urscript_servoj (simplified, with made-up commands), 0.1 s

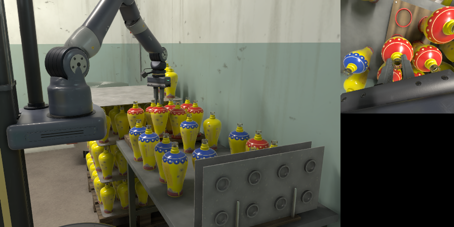R joints -33 51 80 0 50 0, 478 272 228, 0 0 -100, -54 84 0, 21. Torso joints 472. Base. Camera 25 -1059 504, 35 91 -23, 93 -36 -1
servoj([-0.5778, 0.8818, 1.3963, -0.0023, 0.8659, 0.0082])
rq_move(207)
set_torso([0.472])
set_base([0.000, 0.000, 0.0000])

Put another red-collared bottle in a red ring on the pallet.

servoj([-0.5784, 0.8891, 1.3978, -0.0026, 0.8570, 0.0088])
rq_move(255)
set_base([0.000, 0.000, -0.0002])
